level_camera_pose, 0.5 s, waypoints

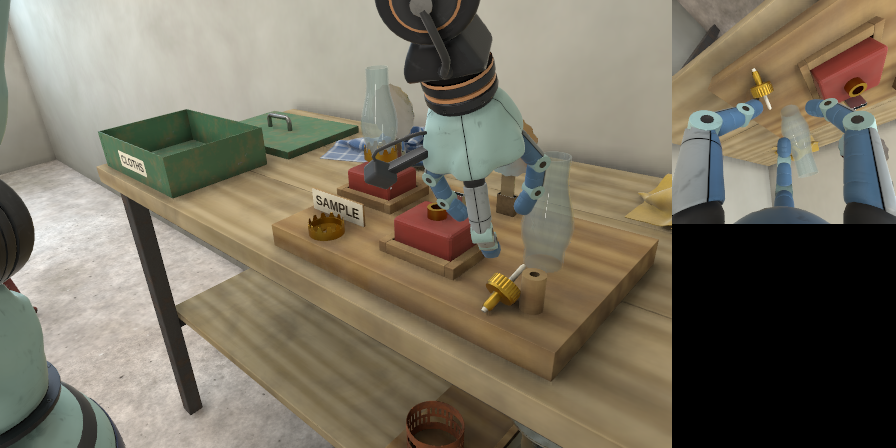R 139 239 468, 28 92 27, 23 -34 91, 55, tips 0 -36 147, 31 18 147, -31 18 147. Base. Camera 370, -4 44 90, 100 8 0
R535560367528592527523466591055t500500500i500500500m500500500 B500500500

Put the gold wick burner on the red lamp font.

R533560364541580543586450512056
